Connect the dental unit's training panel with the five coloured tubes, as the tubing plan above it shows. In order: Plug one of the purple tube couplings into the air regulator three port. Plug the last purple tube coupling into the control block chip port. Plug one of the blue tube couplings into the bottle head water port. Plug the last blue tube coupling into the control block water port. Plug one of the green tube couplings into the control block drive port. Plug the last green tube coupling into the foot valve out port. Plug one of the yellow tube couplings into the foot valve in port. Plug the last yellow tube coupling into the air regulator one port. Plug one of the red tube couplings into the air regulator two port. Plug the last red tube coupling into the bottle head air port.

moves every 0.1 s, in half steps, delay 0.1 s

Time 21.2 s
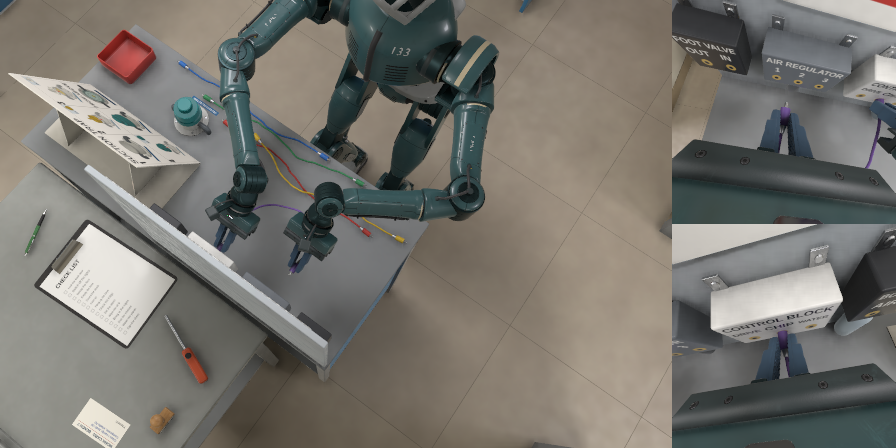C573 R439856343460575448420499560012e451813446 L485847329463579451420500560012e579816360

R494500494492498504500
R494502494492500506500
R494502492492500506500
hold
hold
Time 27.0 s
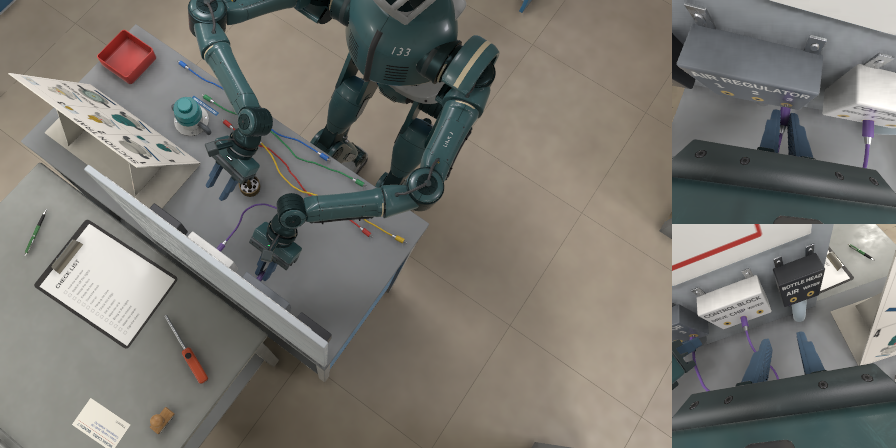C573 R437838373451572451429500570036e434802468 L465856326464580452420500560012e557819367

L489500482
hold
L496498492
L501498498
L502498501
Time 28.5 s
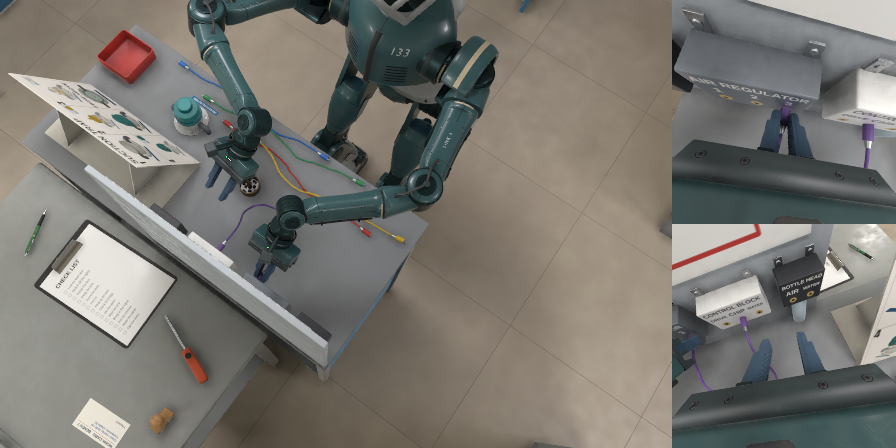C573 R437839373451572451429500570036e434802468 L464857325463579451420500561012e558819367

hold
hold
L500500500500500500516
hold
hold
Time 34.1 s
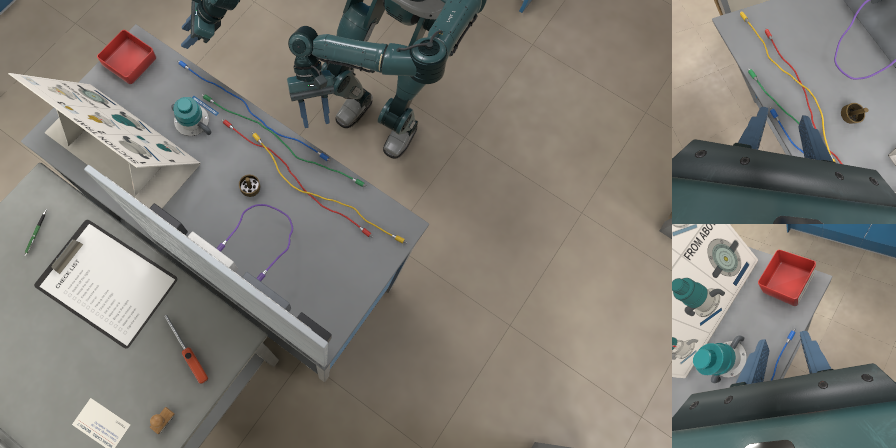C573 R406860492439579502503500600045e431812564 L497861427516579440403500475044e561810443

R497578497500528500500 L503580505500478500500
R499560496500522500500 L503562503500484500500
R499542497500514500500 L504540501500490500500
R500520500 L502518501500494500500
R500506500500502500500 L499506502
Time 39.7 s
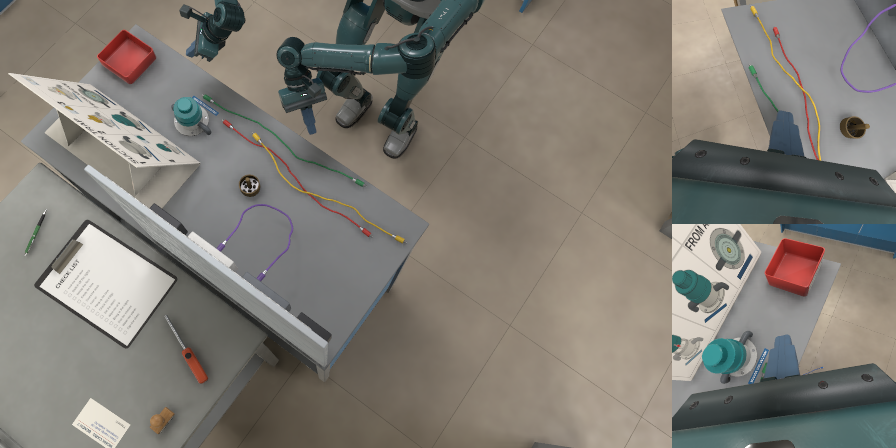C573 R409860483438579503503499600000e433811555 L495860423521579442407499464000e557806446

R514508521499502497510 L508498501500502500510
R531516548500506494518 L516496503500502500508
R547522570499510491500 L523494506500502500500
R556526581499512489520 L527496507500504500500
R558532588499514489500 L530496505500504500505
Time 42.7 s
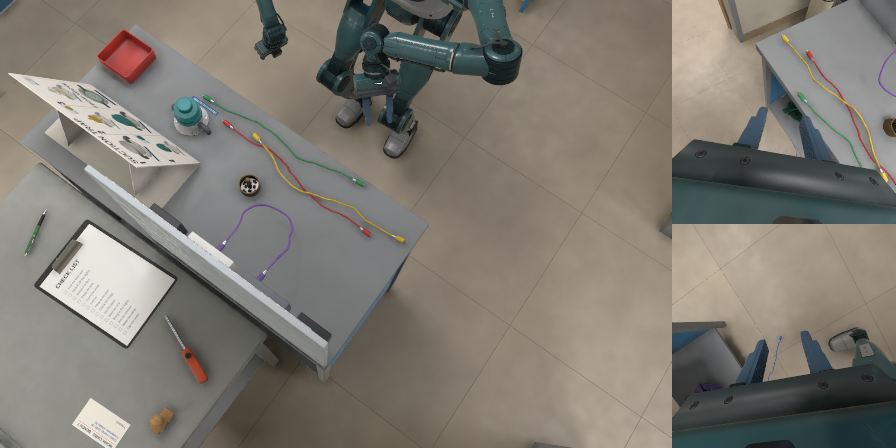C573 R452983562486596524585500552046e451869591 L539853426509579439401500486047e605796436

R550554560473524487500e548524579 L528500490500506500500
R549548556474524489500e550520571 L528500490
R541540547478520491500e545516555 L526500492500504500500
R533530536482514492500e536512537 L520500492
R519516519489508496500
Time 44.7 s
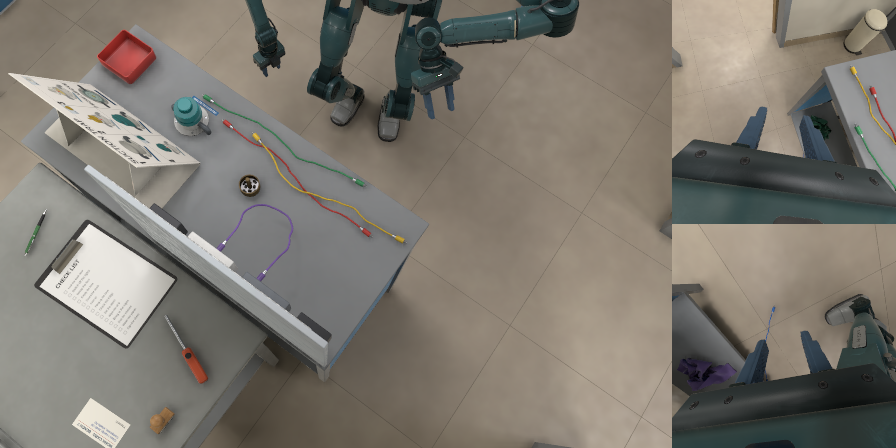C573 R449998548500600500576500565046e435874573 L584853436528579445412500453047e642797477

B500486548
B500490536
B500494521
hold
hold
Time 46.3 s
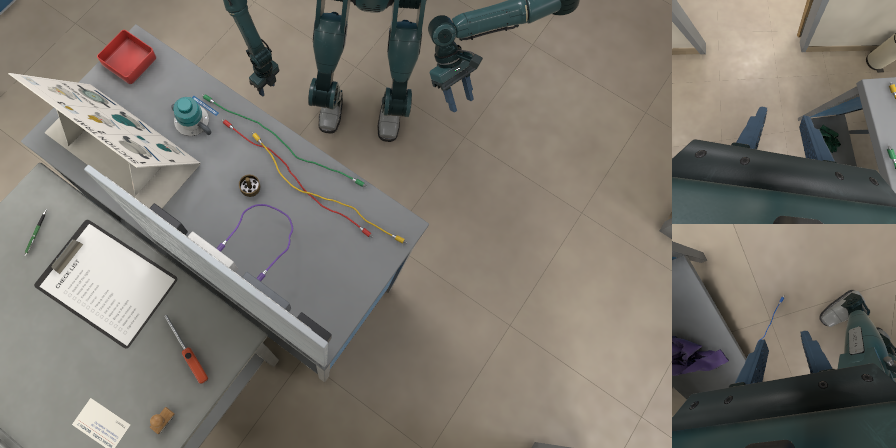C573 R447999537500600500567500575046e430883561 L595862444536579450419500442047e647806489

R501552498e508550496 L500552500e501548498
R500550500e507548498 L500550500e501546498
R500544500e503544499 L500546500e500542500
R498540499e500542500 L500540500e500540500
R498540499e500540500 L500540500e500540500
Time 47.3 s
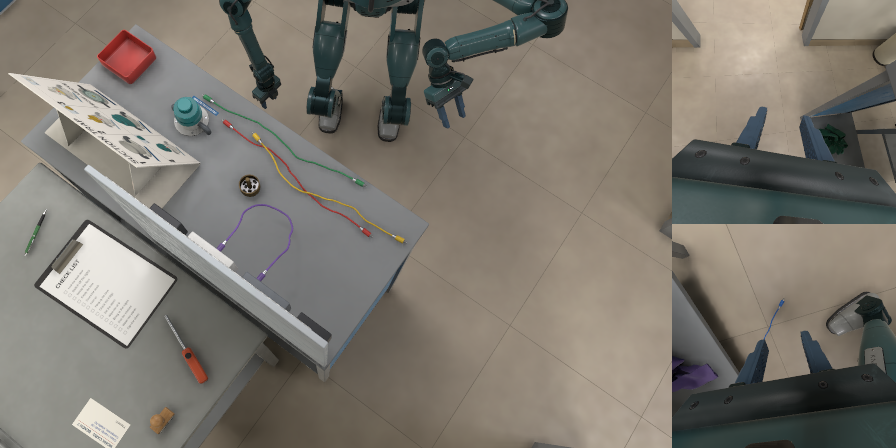C573 R447999536500600500567500575046e432907560 L595886444536579450419500442047e647829489

R500542500e500542500 L500540500e500542500
R499542502e500542500 L500540500e500542500
R500540500e498540499 L500540500e500540500
R500542500e500542500 L500542500e500542500
R500542500e500542500 L500544500e500542500
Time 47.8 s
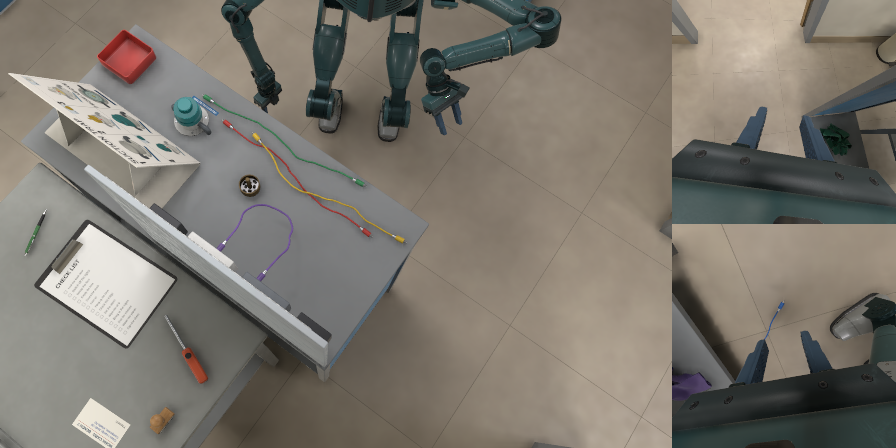C573 R447999537500600500567500575046e431918560 L595897444536579450419500442047e647840489

R500540500e499540502 L500542500e500540500
R500538500e497540501 L500538500e500540500
R500542500e500542500 L500542500e500542500
R500542500e500542500 L500542500e500542500
R500544500e503542499 L500542500e500542500
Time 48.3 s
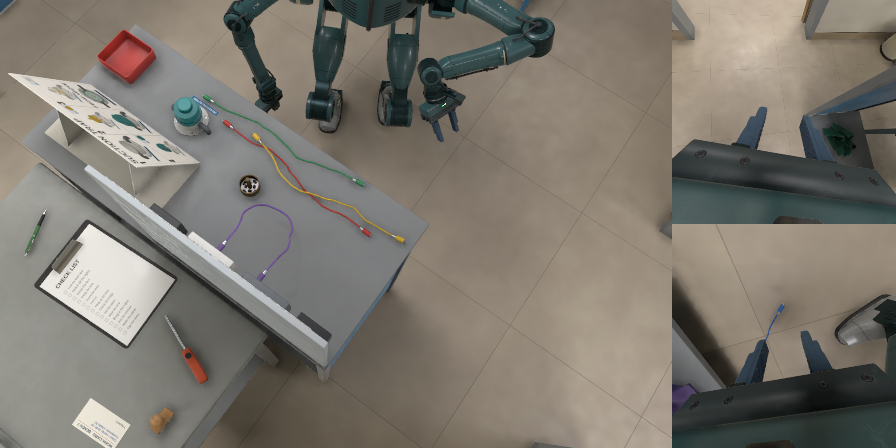C573 R447999537500600500567500575046e431929561 L595909444536579450419500442047e647852489

R500542500e500542500 L500540500e500542500
R500542500e500542500 L500542500e500542500
R500538500e497540501 L500540500e500540500
R500540500e500540500 L500540500e500540500
R500542500e500542500 L500542500e500542500
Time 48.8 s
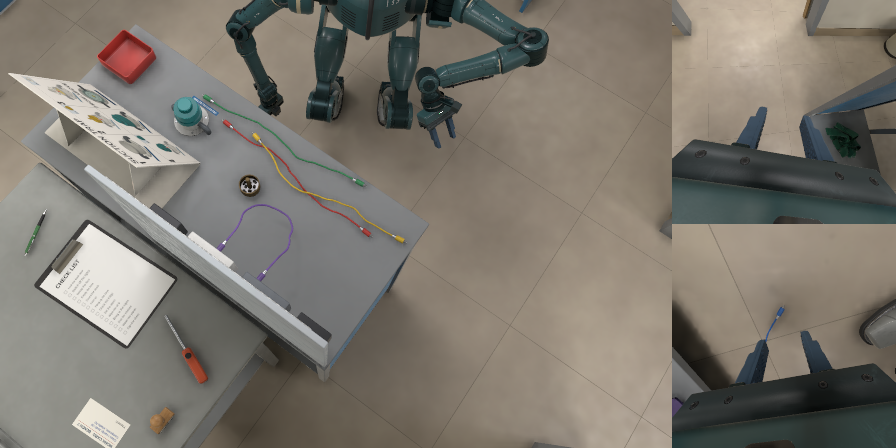C573 R447999537500600500567500575046e431940561 L595920444536579450419500442047e647863489

R500544500e503544499 L500544500e500544500
R500540500e498540499 L500540500e500540500
R500538500e497540501 L500540500e500540500
R498540499e499540502 L500540500e500542500
R500542500e503542499 L500542500e500542500
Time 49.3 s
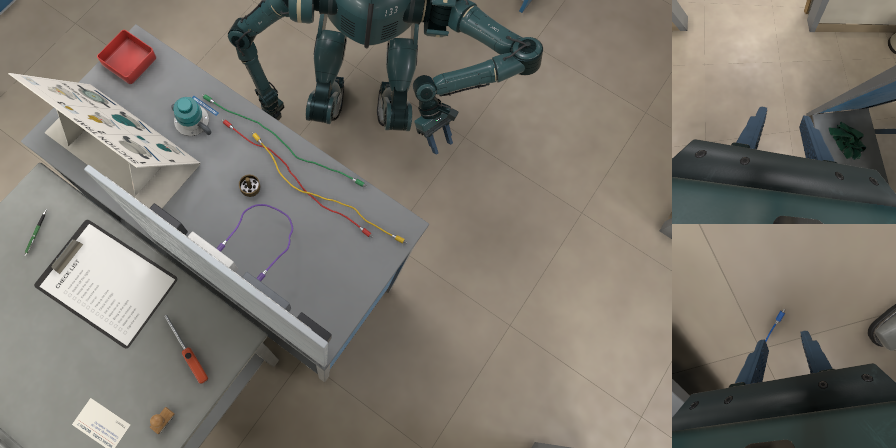C573 R446999537500600500567500575046e431952561 L595931444536579450419500442047e647874489

R502540501e501540498 L500540500e500540500
R500538500e498538499 L500538500e500538500
R498540499e499540502 L500538500e500538500
R500538500e497540501 L500538500e500540500
R502532501e492536504 L500534500e501538503
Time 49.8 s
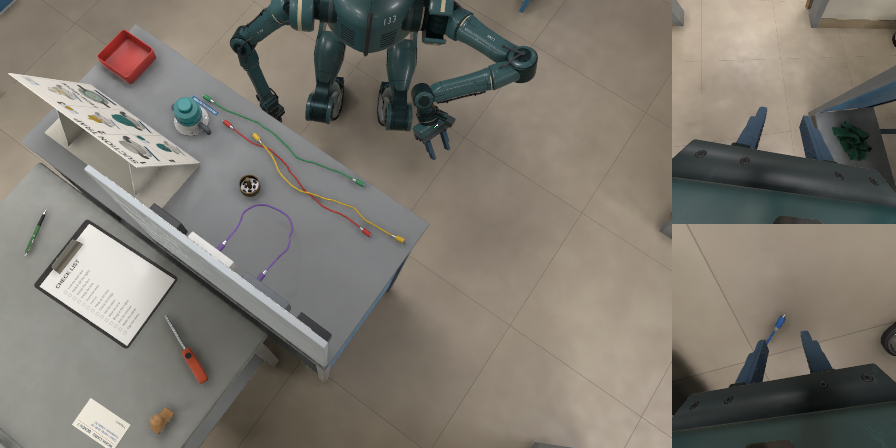C573 R447999537500600500567500575046e431962561 L595942444536579450419500442047e647885489

R500526500e491528503 L500526500e501532503
R500520500e496520501 L500518500e499522502
R500512500e500512500 L500512500e500512500
hold
hold
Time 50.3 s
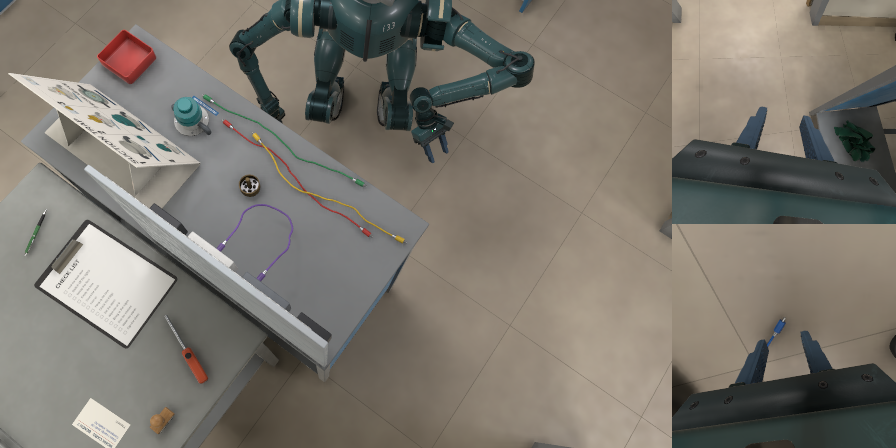C573 R447999536500600500567500575046e430967561 L595946444536579450419500442047e647890489

hold
R499512497500510500497
R497524495500520500500e525522508
R498532493500528500496e539532510
R498538493502532501497e547534505
R497546491500532500500e556538491
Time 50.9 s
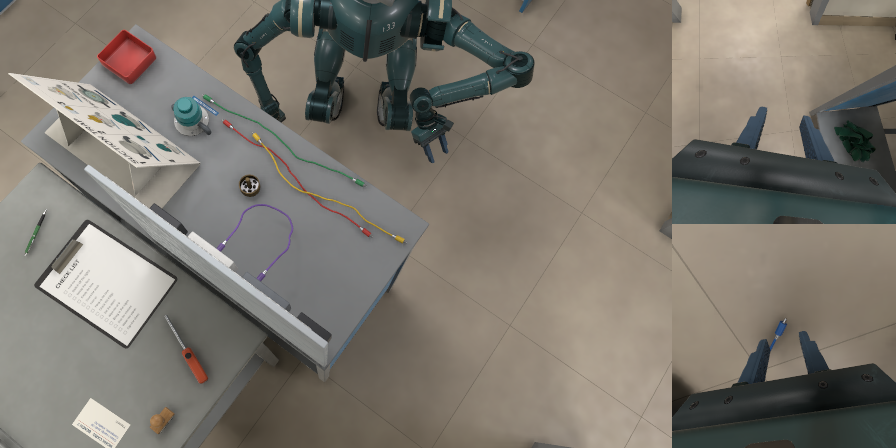C573 R446999535500600500578500563040e437973562 L595946444536579450419500442047e647890489

R498548493500530500500e561538482
R497540495500520500500e554532476
R499532497500508500500
R498524499499502502500
R499518497
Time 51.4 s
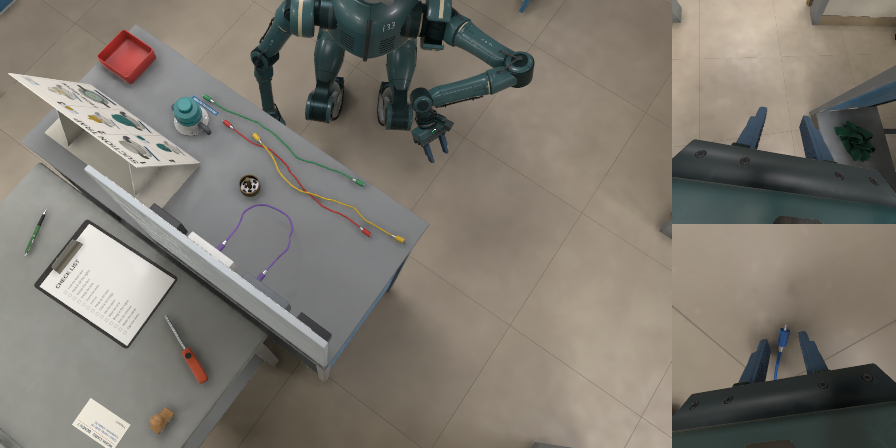C573 R446999534501600500588499547040e451981556 L595946444536579450419500442047e647890489

R498516499
R499512497
R501506498
R502506501500500500461
hold
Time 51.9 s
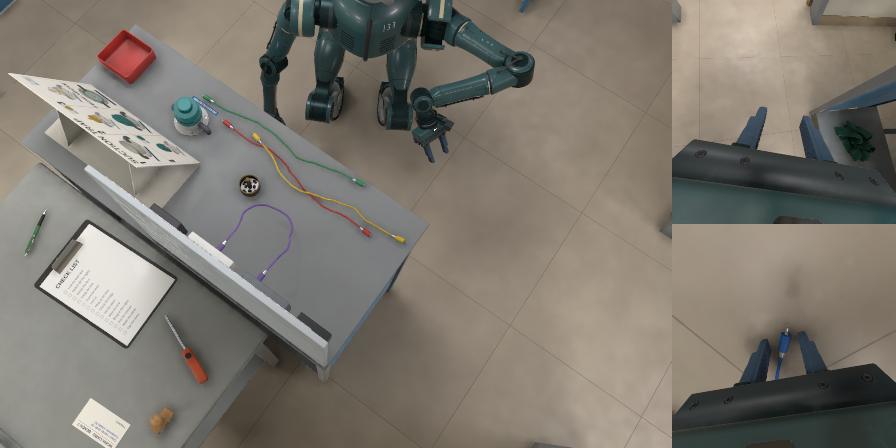C573 R445999534500600499588501547039e455982553 L595946444536579450419500442047e647890489

hold
R499502502500500500504
L500500500
R503502503
hold
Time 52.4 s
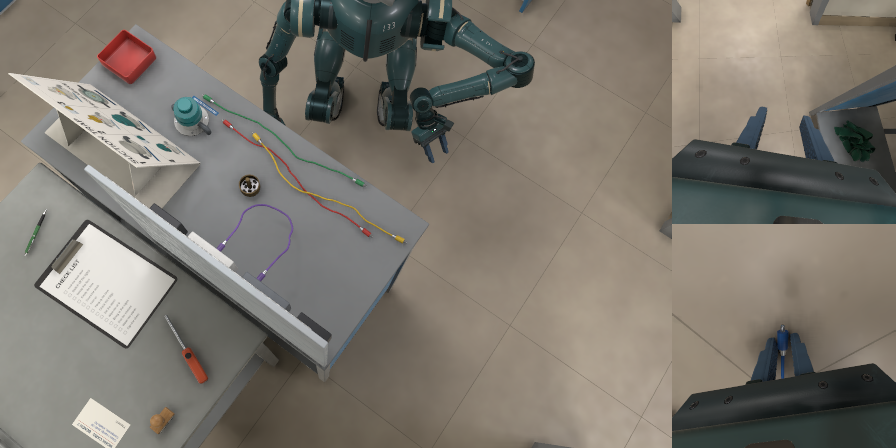C573 R446999534500600500588500547028e455982554 L595946444536579450419500442047e647890489

R490502497499500502500
R492500498
hold
R492498498
R492496498
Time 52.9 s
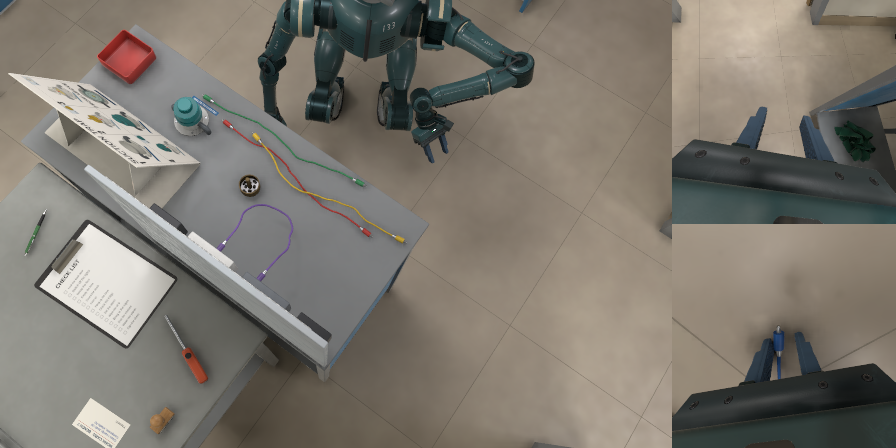C573 R446999534500600499588500547031e454982554 L595947444536579450419500442047e647890489

R496494499
R500494500
hold
R502500501
hold
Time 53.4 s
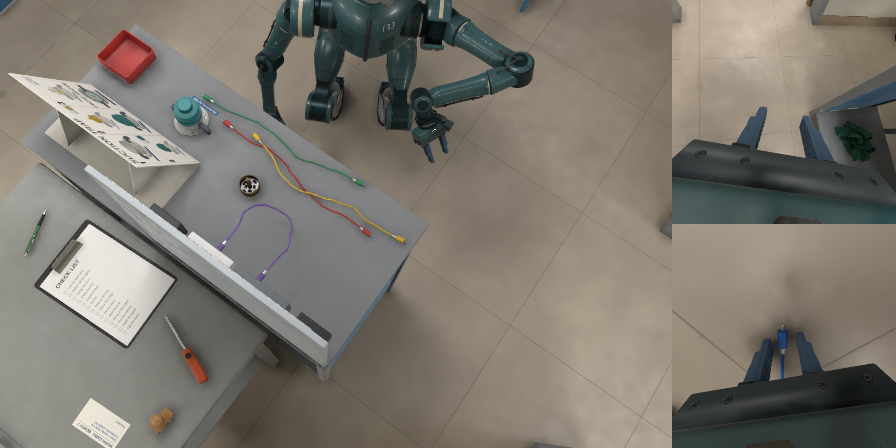C573 R445999534500600499588501547032e452981555 L595946444536579450419500442047e647890489

R500500500500500500468
hold
R500500500
hold
hold
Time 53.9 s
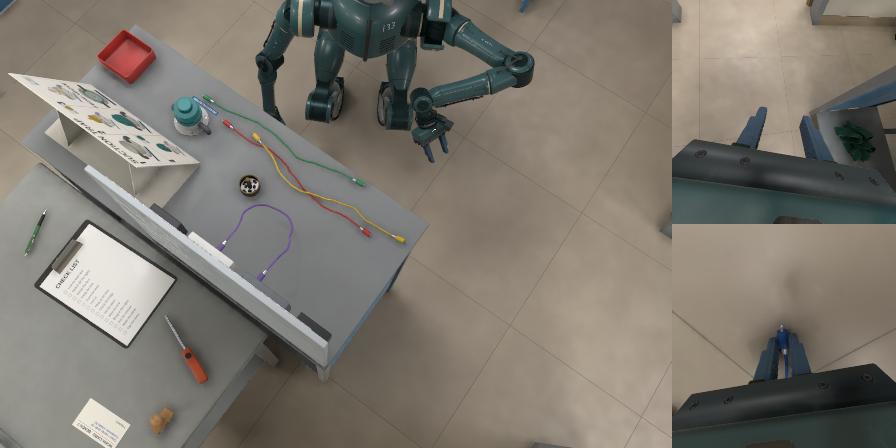C573 R445999534500600499588501547013e452981555 L595946444536579450419500442047e647890489

hold
hold
hold
R500498500
R500494500e503494499 L500494500e500494500
R500488500e505488497 L500488500e500486500
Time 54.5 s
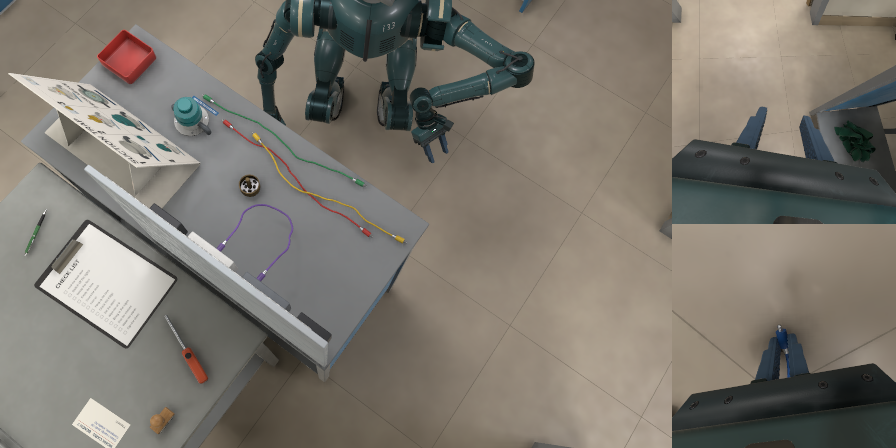C573 R445999534500600499588501547012e452981555 L595946444536579450419500442047e647890489

R503480499e503480499 L500480500e500480500
R500474500e500474500 L500476500e500474500
R499468502e500468500 L500468500e500468500
R499462502e500462500 L500462500e500462500
R500456500e494456504 L500458500e500458500
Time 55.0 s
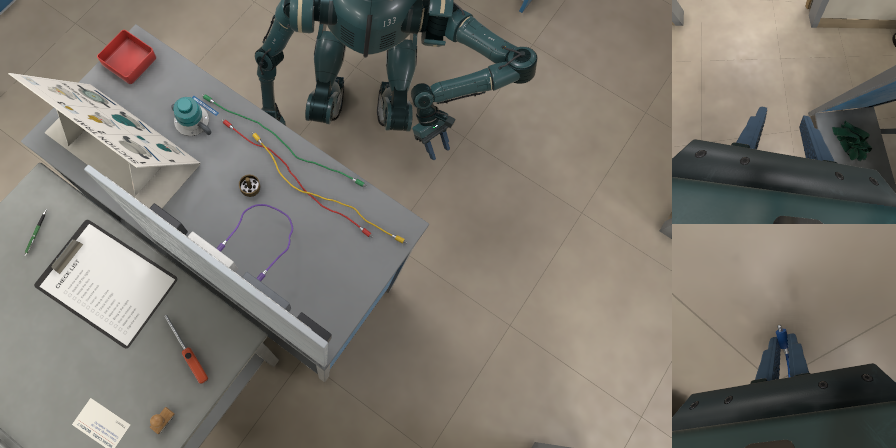C573 R445999534500600499588501547012e452973555 L595938444536579450419500442047e647882489

R500450500e484452510 L500452500e500456500
R500448500e480450510 L500448500e499456502
R502454501e492456504 L500454500e500458500
R502458501e499458502 L500460500e500458500
R500460500e500460500 L500460500e500458500
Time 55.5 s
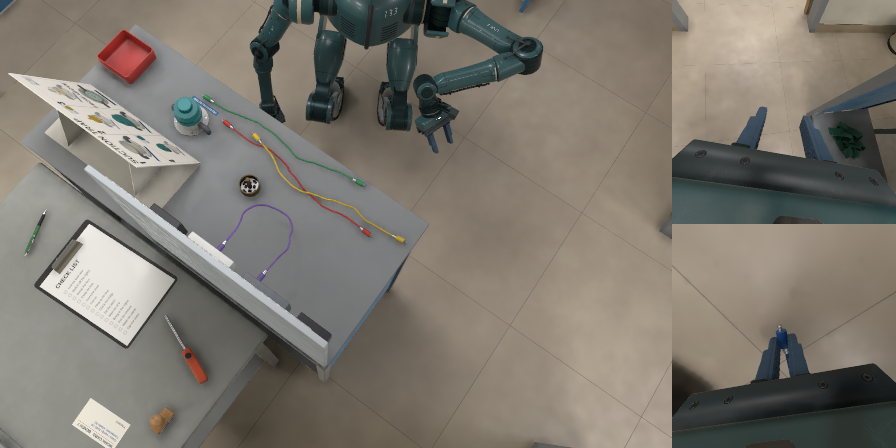C573 R445999534500600499588501547012e449960557 L595925444536579450419500442047e647870490

R498460499e498460499 L500458500e500460500
R500462500e503462499 L500462500e500462500
R500460500e500460500 L500462500e500460500
R500460500e503460499 L500462500e500460500
R500458500e500458500 L500458500e500460500
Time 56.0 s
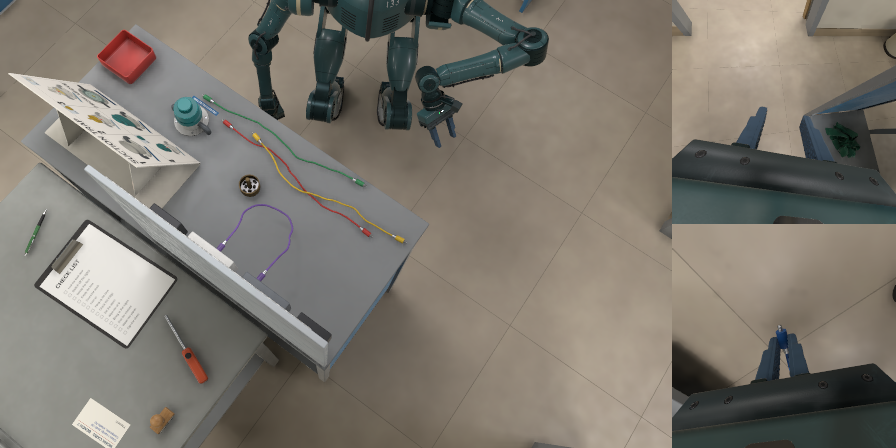C573 R445999534499600499588501547012e449950557 L595914444536579450419500442047e647859490

R503456499e497456501 L500456500e500458500
R500458500e500458500 L500458500e500458500
R499460502e503460499 L500462500e500458500
R500458500e500458500 L500460500e500458500
R500458500e500458500 L500458500e500458500
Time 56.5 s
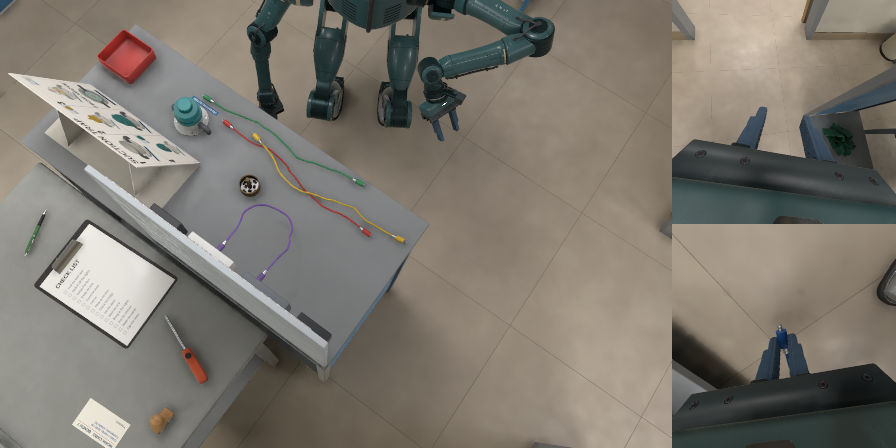C573 R445999534500600499588501547012e449938557 L595903444536579450419500442047e647848490

R500460500e503460499 L500458500e500458500
R500458500e497458501 L500458500e500458500
R500456500e495458503 L500458500e500458500
R499458502e500458500 L500458500e500460500
R500460500e505460497 L500460500e500460500
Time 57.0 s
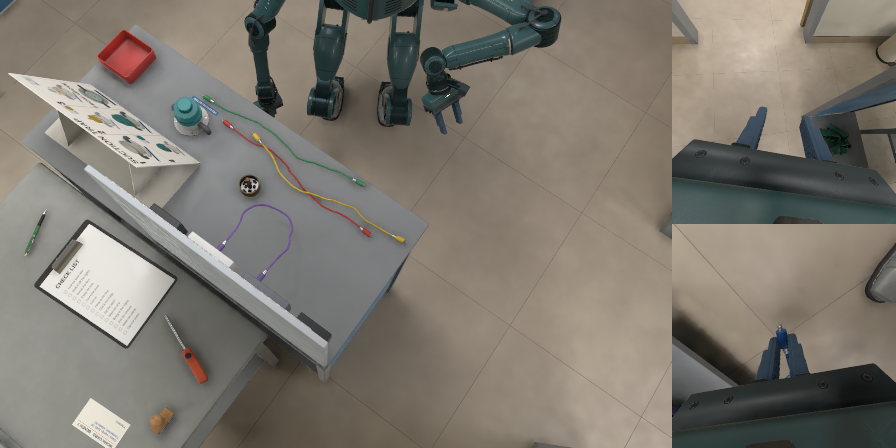C573 R445999534499600499588501547012e449927557 L595892444536579450419500442047e647836490

R501458498e500458500 L500458500e500458500
R501458498e500458500 L500458500e500458500
R500458500e497458501 L500456500e500458500
R500460500e500460500 L500460500e500460500
R499462502e503460499 L500462500e500460500
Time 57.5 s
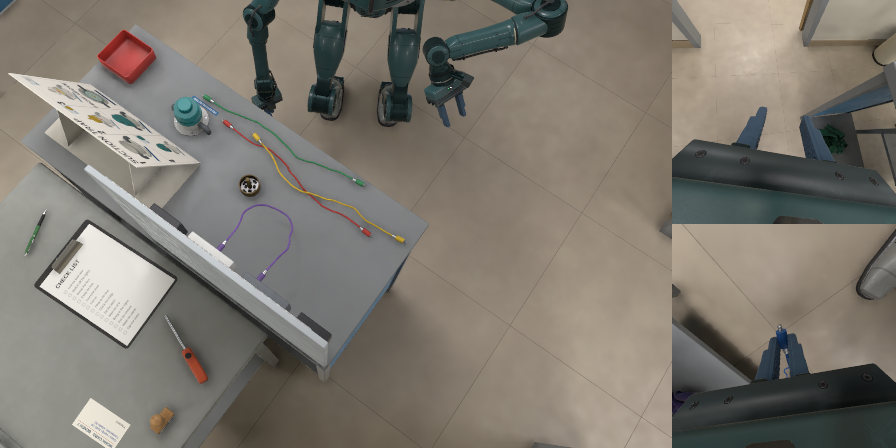C573 R445999534499600499588501547012e449915557 L595880444536579450419500442047e647825490

R502460501e500460500 L500460500e500460500
R500460500e500460500 L500460500e500460500
R500460500e500460500 L500460500e500460500
R500460500e500460500 L500460500e500460500
R500460500e500460500 L500460500e500460500
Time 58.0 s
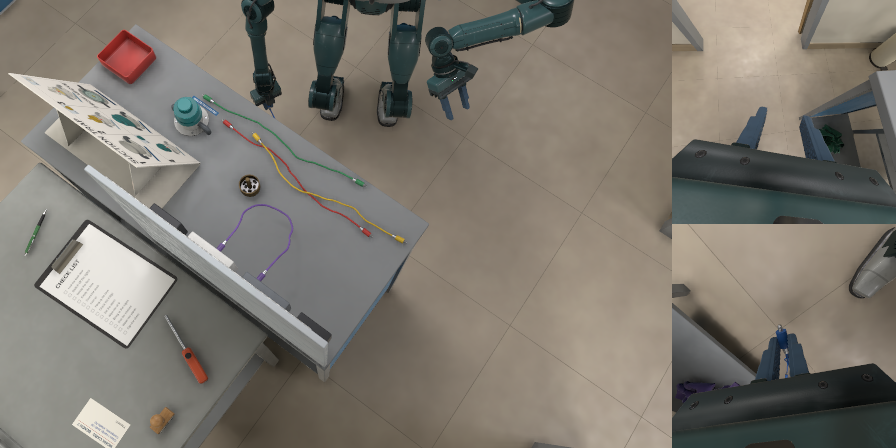C573 R445999534500600499588501547012e449905557 L595869444536579450419500442047e647814490

R498462499e503460499 L500462500e500460500
R500460500e500460500 L500462500e500460500
R500460500e500460500 L500460500e500460500
R500458500e497458501 L500458500e500460500
R501460498e500460500 L500460500e500460500
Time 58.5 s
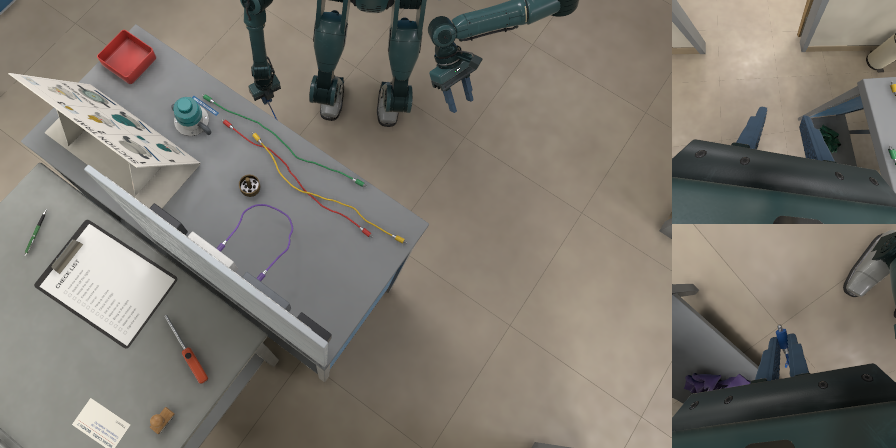C573 R445999534500600499588501547012e449894557 L595859444536579450419500442047e647803490

R500460500e500460500 L500462500e500460500
R500462500e503460499 L500462500e500460500
R499464502e508462496 L500464500e499462497
R500470500e520468490 L500470500e499464497
R501476498e520474490 L500476500e499470497
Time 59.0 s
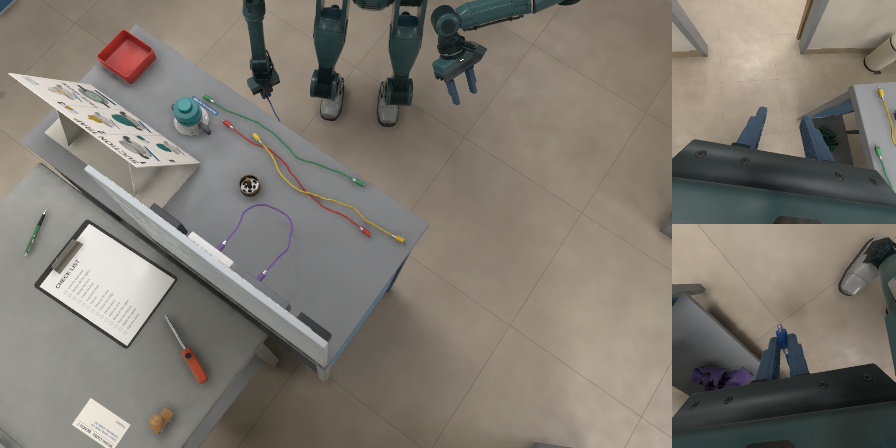C573 R445999534500600499588501547012e451884556 L595849444536579450419500442047e647793489

R503484499e510482495 L500484500e500480500
R500490500e501490498 L500490500
Re498496499
hold
hold
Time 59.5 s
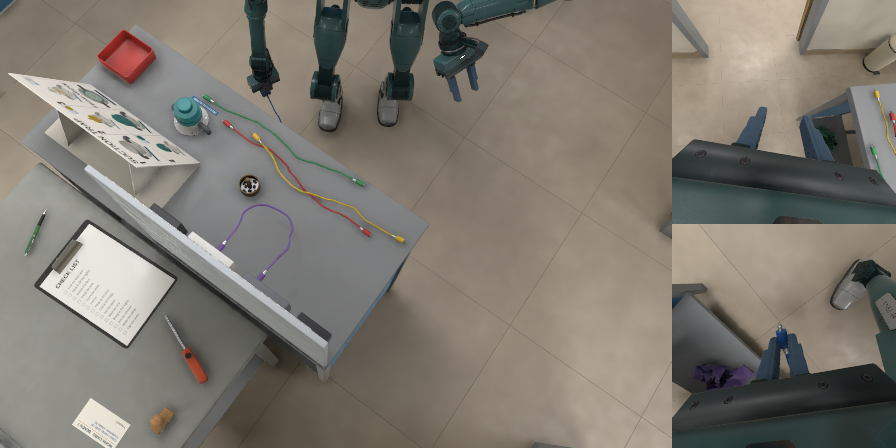C573 R445999534499600499588501547012e453881555 L595847444536579450419500442047e647790489

hold
hold
hold
R500490487500490500500
R500476473500480500500
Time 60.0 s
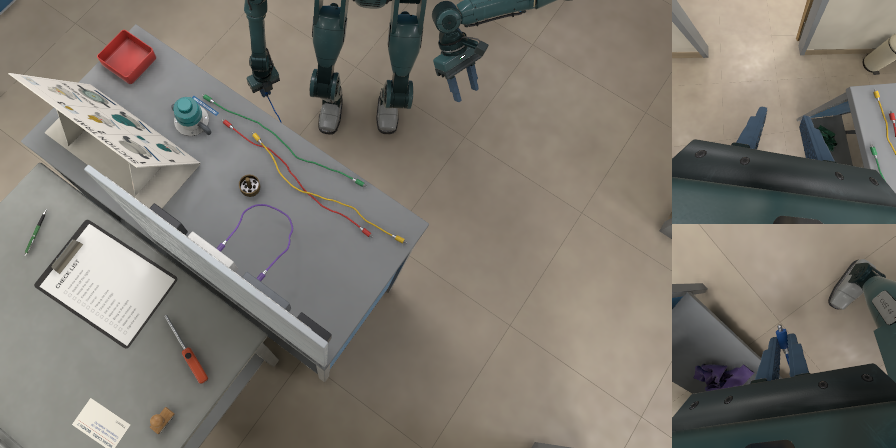C573 R445999533500600499587501550012e451881555 L595846444536579450419500442047e647790489

R502464461500472500500
R505458453501466498500
R504456449501464498500 L500500500
R502454448500464500500
R503454451500464500500
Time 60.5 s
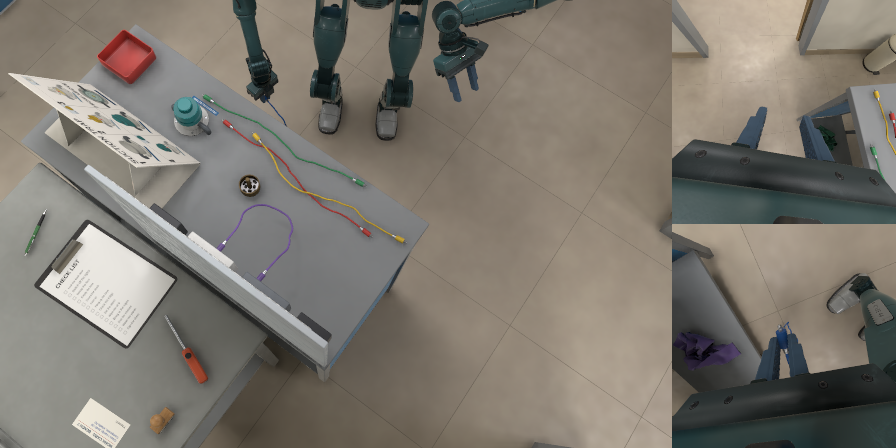C573 R446996520500600499568501574012e440874554 L595846444536579450419500442047e647790489

R503454451500464500500
R507452452500464500500
R509448454502462501500
R510442455501462503500
R513440460501464503500
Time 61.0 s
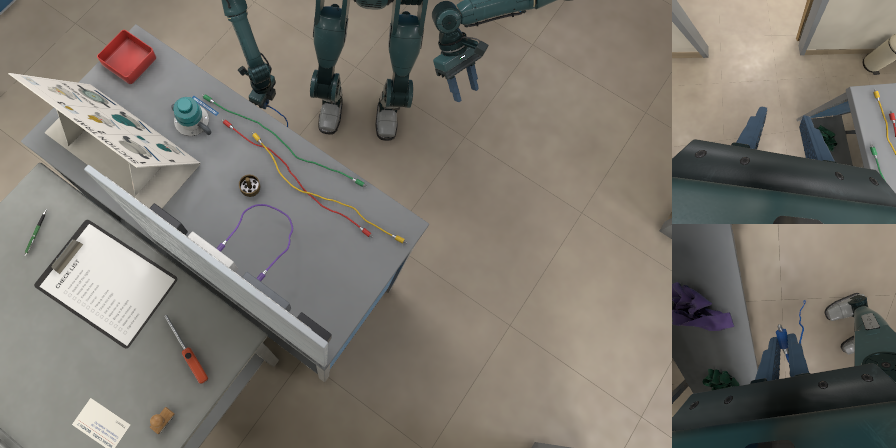C573 R448982508498600500538501593012e431868549 L595846444536579450419500442047e647790489

R514436463503464505500e471470478
R514434463503464505500e474470477
R516432465500464506500e477472480
R519432468500464506500
R519430468500464506500
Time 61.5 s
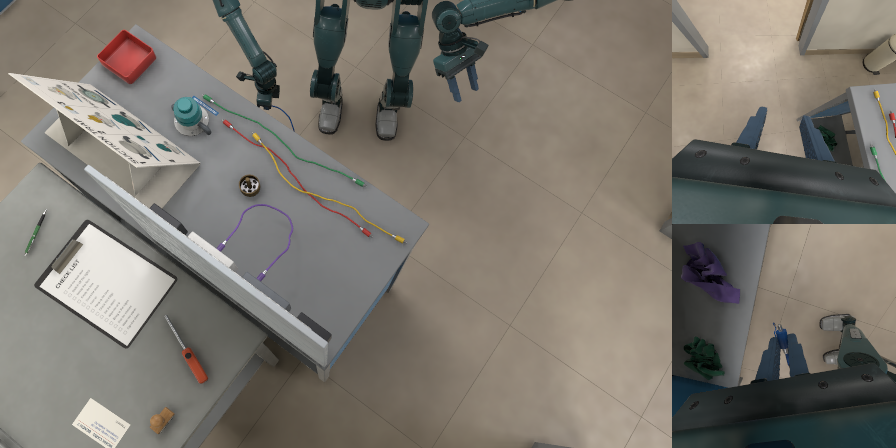C573 R452964498493600500505501600012e424860545 L595846444536579450419500442047e647790489

R521428469500466506500
R521426469499466508500
R520426471499464508500
R522424471499464508500
R524424472497464510500
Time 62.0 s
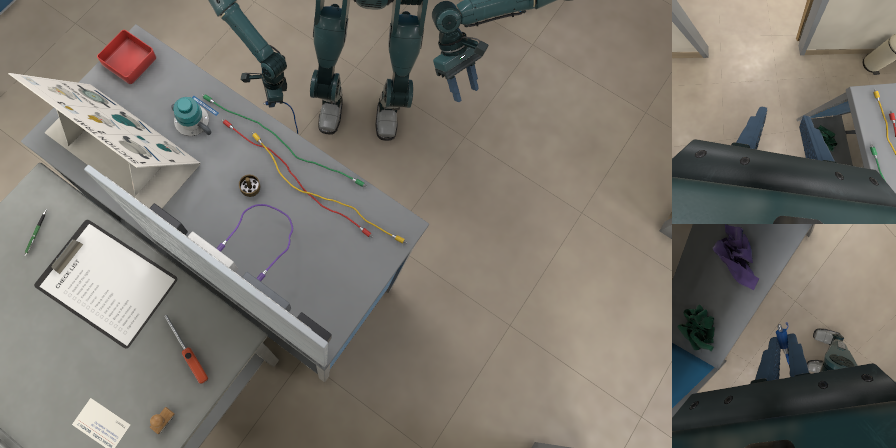C573 R458943490486599495471500596012e421853540 L595846444536579450419500442047e647790489

R523422474495466509500
R525422475496466507500e490476478
R525420475496464507500
R525418475495464509500
R525414475495466509500
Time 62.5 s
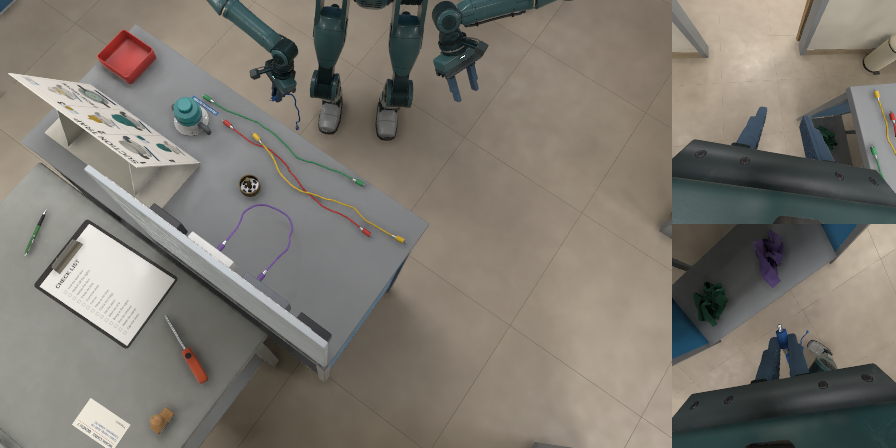C573 R465922484481597485441501581012e418848535 L595846444536579450419500442047e647790489

R527412475493466508500
R529408476493466508500
R530406474491466508500
R530404474491468508500e500474468
R531404476492470506500e500470466
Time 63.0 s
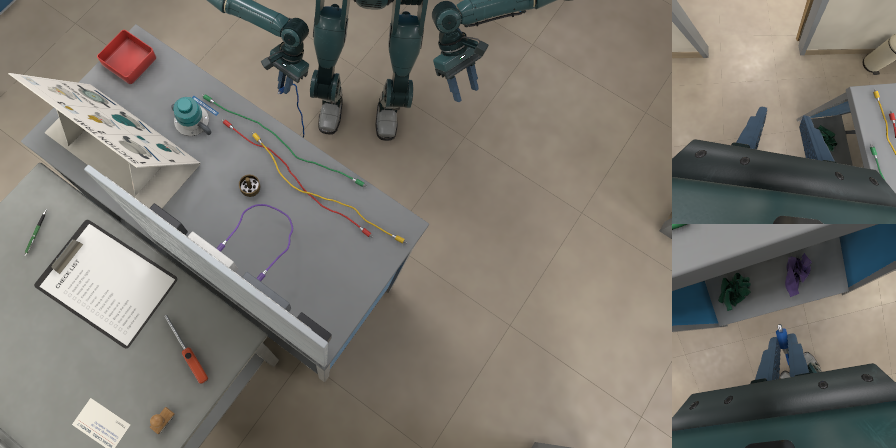C573 R473896477480594472419500558012e418842528 L595846444536579450419500442047e647790489

R531404476490470505500
R530404478490472505500
R530404478490474505500
R530402478491474503500
R530402480491476503500
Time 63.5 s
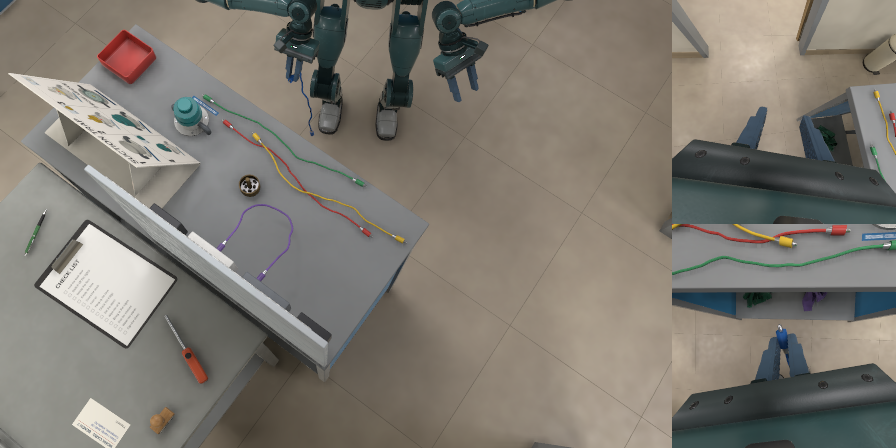C573 R481870471485590459406500535012e420834519 L595846444536579450419500442047e647790489

R529402482491478503500e514456458
R529402482491480503500e510434457
R529402482489480503500e510416463
R531402483489482501500e505412472
R531402483489484501500e510414476
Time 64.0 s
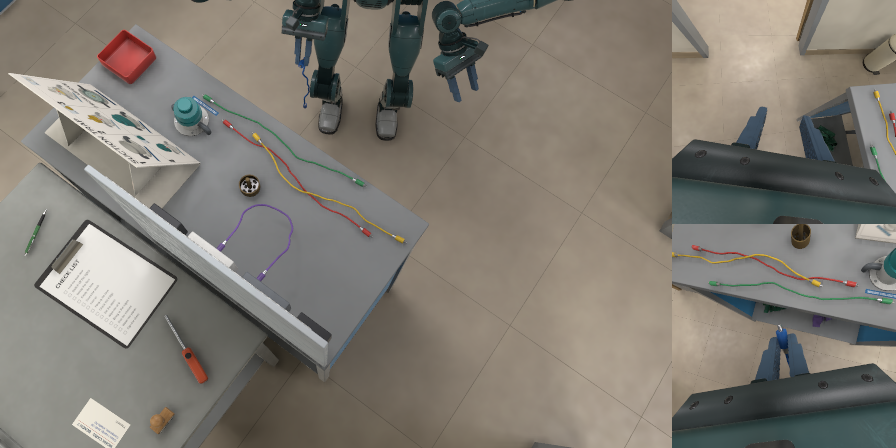C573 R489843467492585448401500516012e422816508 L595846444536579450419500442047e647790489

R530402485491484501500e514412483
R530400485491486501500e516426484
R528400486489488501500e518432489
R530402487489488501500e519430494
R530402487490488499500e523438495
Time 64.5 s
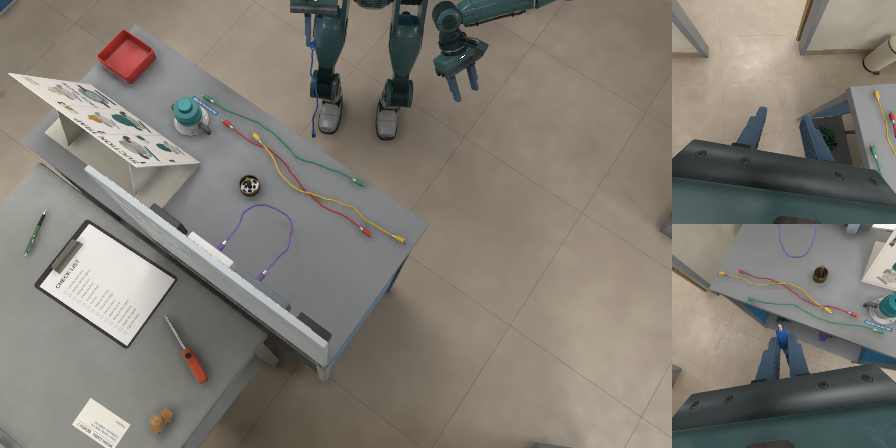C573 R497816463498580439400500503012e427795505 L595846444536579450419500442047e647790489

R530400485490490499500e525444493
R529402482487490500500e524436504
R531402481487488500500e523438506
R530402480488488498500
R531402476488488498500
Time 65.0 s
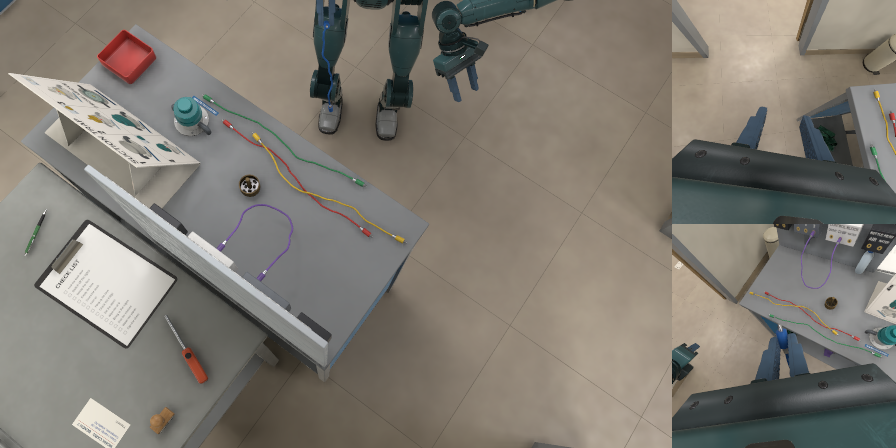C573 R505789458505573432400500492012e434779504 L595846444536579450419500442047e647790489

R533404471486488498500
R534406467486488498500
R532408460486488498500
R532410454484488497500
R533418443482488496500
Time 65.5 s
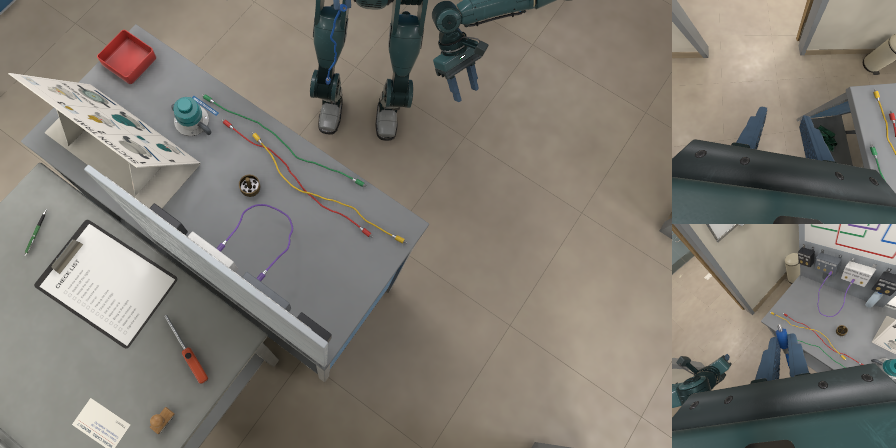C573 R514764449515564425402501481012e445770502 L595846444536579450419500442047e647790489

R532428433480488496500
R530446419480486496500
R526462407480486496500
R523478402481488494500
R521484408481490494500
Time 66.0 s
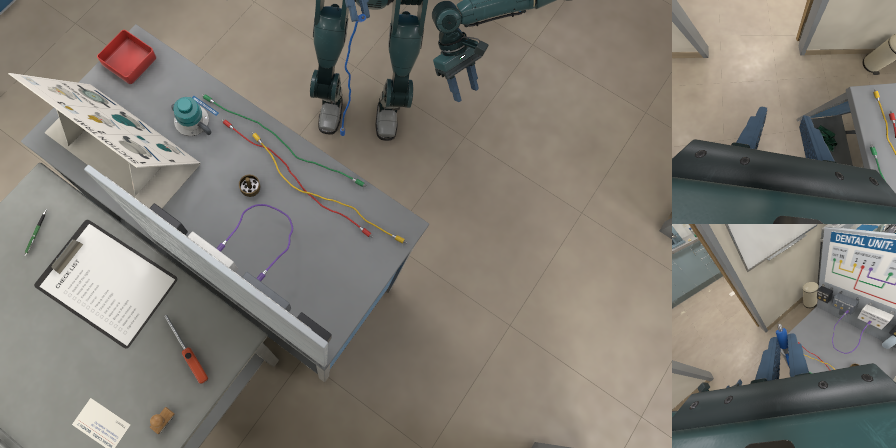C573 R521750427527550418405500469012e454770497 L595846444536579450419500442047e647790489

R517490423485492495500
R513492441489494496500
R510496457490496497500
R505498470492496498500
R503498484
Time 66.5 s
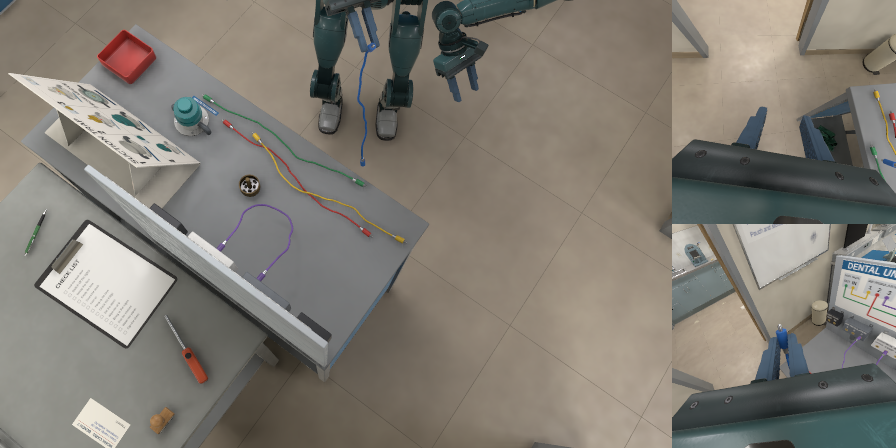C573 R525748412533541415407500464012e460773493 L595846444536579450419500442047e647790489

hold
hold
hold
hold
hold
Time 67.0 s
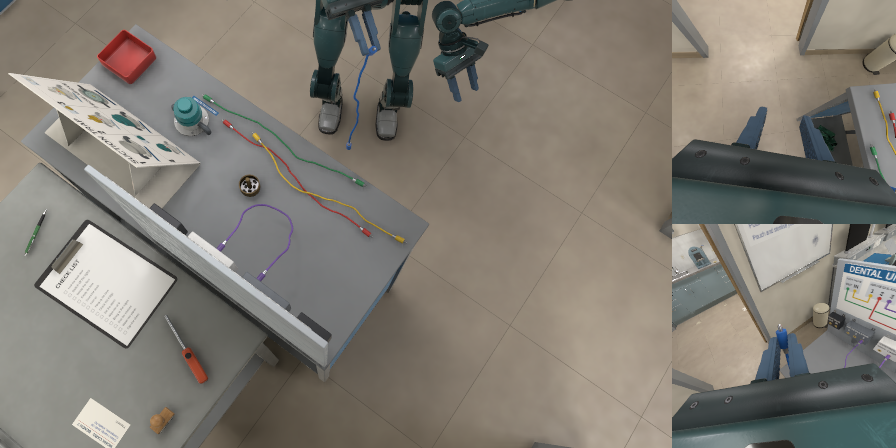C573 R525748411533540415407500463012e460773493 L595846444536579450419500442047e647790489

hold
hold
hold
hold
hold
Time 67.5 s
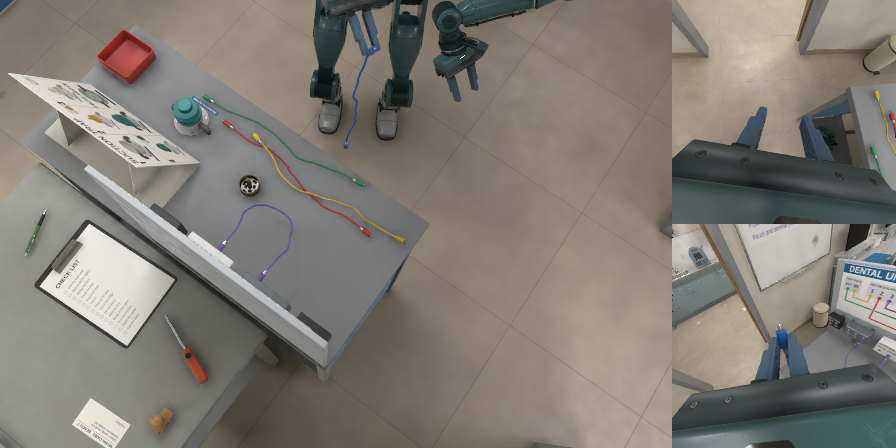C573 R525748411533540415407500463012e460773493 L595846444536579450419500442047e647790489

hold
hold
hold
hold
hold
